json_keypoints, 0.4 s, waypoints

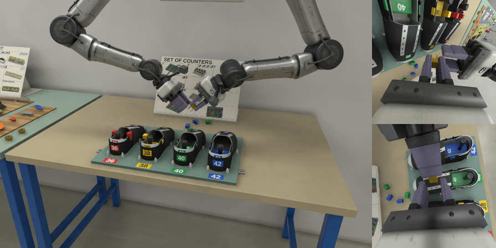R 159 -30 183, 0 71 -71, 100 0 0, 29. L 160 15 190, -1 -71 -71, 0 -71 71, 14. Base. Camera 1134 217 538, -89 -22 -39, -24 97 2
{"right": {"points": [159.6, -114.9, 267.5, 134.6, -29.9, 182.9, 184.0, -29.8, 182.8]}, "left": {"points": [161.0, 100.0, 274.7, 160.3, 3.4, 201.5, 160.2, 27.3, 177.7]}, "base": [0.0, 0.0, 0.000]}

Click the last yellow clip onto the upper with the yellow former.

{"right": {"points": [128.1, -130.0, 268.3, 103.2, -45.7, 183.0, 152.5, -45.7, 182.8]}, "left": {"points": [182.8, 72.9, 291.8, 182.2, -7.0, 201.7, 182.2, 9.2, 189.6]}, "base": [0.0, -0.7, 0.000]}
